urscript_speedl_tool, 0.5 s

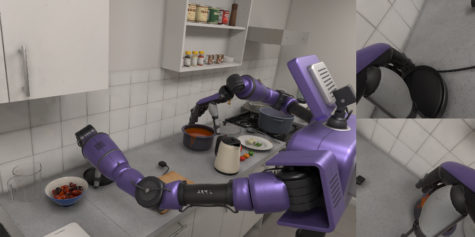R 220 607 1600, 0 100 0, -74 0 67, 168, tips 26 -18 216, 37 182 218, 7 183 219, -22 184 213, -49 181 180. L -343 852 1356, 0 100 2, -2 2 -100, 168, tips 26 20 215, 37 -186 216, 7 -187 217, -22 -187 211, -49 -179 181. Camera 875, 3 34 94, 100 -10 0

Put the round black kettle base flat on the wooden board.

speedl(in_tool([0.000, 0.000, 0.000, 0.00, 0.00, 0.00]), a=5) # right
rq_move(0) # right
set_thumb([0.000, 0.000, 0.000]) # right
set_index([0.000, 0.000, 0.000]) # right
set_middle([0.000, 0.000, 0.000]) # right
set_ring([0.000, 0.000, 0.000]) # right
set_little([0.000, 0.000, 0.000]) # right
speedl(in_tool([0.000, 0.000, 0.001, 0.00, 0.00, 0.00]), a=5) # left
rq_move(10) # left
set_thumb([0.000, -0.039, 0.008]) # left
set_index([0.000, 0.015, 0.002]) # left
set_middle([0.000, 0.007, -0.002]) # left
set_ring([0.000, 0.004, -0.001]) # left
set_little([0.000, 0.001, 0.000]) # left
